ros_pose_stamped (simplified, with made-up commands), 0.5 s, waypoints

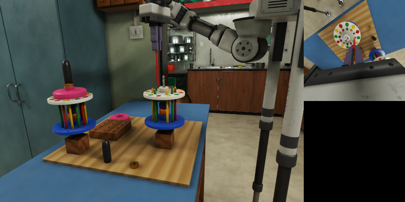R 543 232 1183, 0 -1 -100, 27 96 0, 7. Base. Camera 351 862 1172, 31 -92 -25, -95 -31 -4
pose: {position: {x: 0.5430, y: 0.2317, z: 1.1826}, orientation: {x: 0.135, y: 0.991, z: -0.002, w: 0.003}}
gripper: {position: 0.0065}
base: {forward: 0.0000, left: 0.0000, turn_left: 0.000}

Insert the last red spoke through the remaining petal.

pose: {position: {x: 0.5339, y: 0.2339, z: 1.1050}, orientation: {x: 0.134, y: 0.991, z: -0.001, w: 0.000}}
gripper: {position: 0.0000}
